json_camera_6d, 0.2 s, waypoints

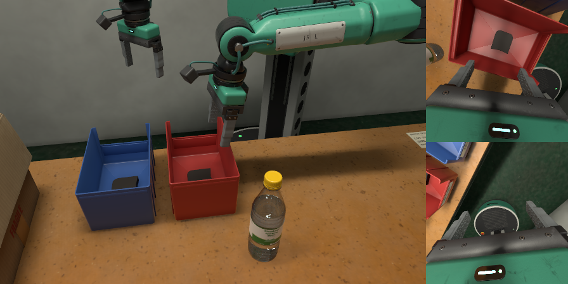R -192 -209 904, 1 79 62, -81 -36 47, 110. L 13 -29 743, -14 81 57, -28 -59 76, 86. Camera 607, -1 -79 -61
{"right": {"position": [-0.192, -0.209, 0.904], "rotation": [-0.593, 0.498, -0.633, -0.805, -0.362, 0.470], "gripper": 0.110}, "left": {"position": [0.013, -0.029, 0.743], "rotation": [-0.949, 0.057, -0.311, -0.283, -0.588, 0.757], "gripper": 0.086}}

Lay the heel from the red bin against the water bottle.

{"right": {"position": [-0.192, -0.209, 0.904], "rotation": [-0.593, 0.498, -0.633, -0.805, -0.361, 0.470], "gripper": 0.110}, "left": {"position": [-0.016, 0.001, 0.764], "rotation": [-0.970, -0.041, -0.239, -0.164, -0.613, 0.773], "gripper": 0.086}}
